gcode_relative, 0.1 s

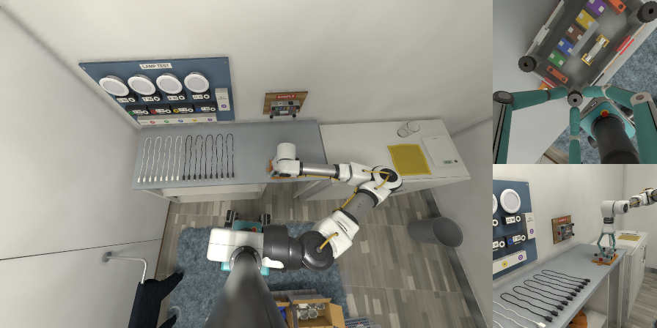R 425 -131 56, 0 1 -100, -96 -29 0, 25, tips 0 -19 199, 16 9 199, -16 9 199. Base. Camera 106 5 1043, 34 4 -94, 10 -99 0

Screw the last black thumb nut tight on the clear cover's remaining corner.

G91 G1 X0.0 Y0.0 Z0.0 A-0.2 B0.1 C12.8 S17.3
M100 (thumb) 0.0 2.0 0.0
M100 (index) -2.0 -1.0 0.0
M100 (middle) 2.1 -1.0 0.0
